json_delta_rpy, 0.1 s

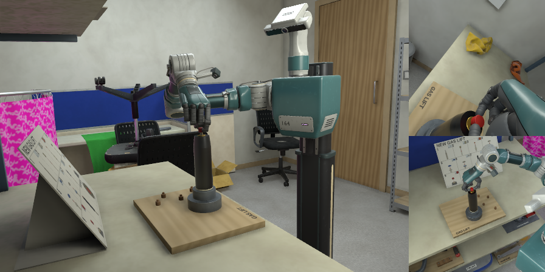R 531 -41 237, 1 1 -100, 42 91 2, 5, tips 18 33 106, 18 60 108, 6 45 63, -10 43 56, -22 42 51. Camera 1146 587 384, -70 -70 -17, -70 71 -5

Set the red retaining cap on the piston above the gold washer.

{"arm": {"position": {"x": 0.1, "y": 0.4, "z": -2.4}, "grip": 0.00}}
